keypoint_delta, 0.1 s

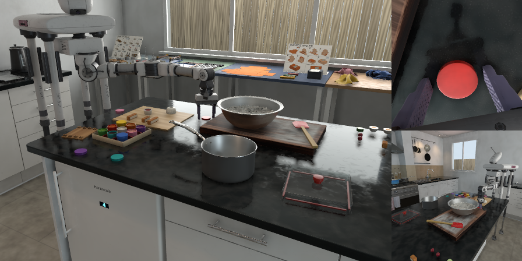R 55 545 1627, 0 100 -1, -99 0 -16, 66. Base. Camera 557, 0 36 93, 100 0 0

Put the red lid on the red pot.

R500500500460500493539500506 B500500500
